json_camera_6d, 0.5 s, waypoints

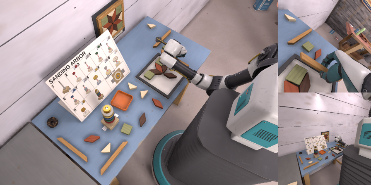R 216 -212 1237, -4 48 88, 61 -68 40, 16, tips 16 32 124, 24 63 125, 7 63 125, -10 42 58, -22 42 52. Base. Camera 1051, 3 -48 -88
{"arm": {"position": [0.216, -0.212, 1.237], "rotation": [-0.788, -0.554, 0.271, 0.615, -0.679, 0.401], "gripper": 0.016, "thumb": [0.016, 0.032, 0.124], "index": [0.024, 0.063, 0.125], "middle": [0.007, 0.063, 0.125], "ring": [-0.010, 0.042, 0.058], "little": [-0.022, 0.042, 0.052]}, "base": [0.000, 0.000, 0.000]}

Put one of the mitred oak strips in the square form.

{"arm": {"position": [0.212, -0.210, 1.236], "rotation": [-0.788, -0.552, 0.273, 0.615, -0.681, 0.397], "gripper": 0.001, "thumb": [0.016, 0.037, 0.123], "index": [0.023, 0.060, 0.125], "middle": [0.007, 0.061, 0.124], "ring": [-0.011, 0.042, 0.058], "little": [-0.021, 0.042, 0.052]}, "base": [0.000, 0.001, 0.001]}
